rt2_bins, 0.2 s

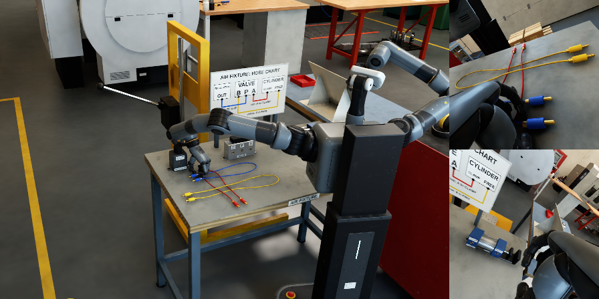R 405 -153 362, -2 4 -100, 100 7 -2, 12, tips 17 26 107, 26 67 109, 6 44 75, -13 40 67. L 343 566 -1, -12 13 -98, 67 75 2, 13, tips 17 -26 108, 26 -67 109, 6 -44 75, -13 -40 67. Base. Camera -1375 718 1070, 87 -14 -48, -14 -99 3

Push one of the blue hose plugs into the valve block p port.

0 128 128 128 128 128 128 222 128 128 128 128 128 128 128 128 128 128 128 128 127 129 128 128 128 129 232 129 125 128 128 131 128 128 128 128 128 128 128 128 128 128
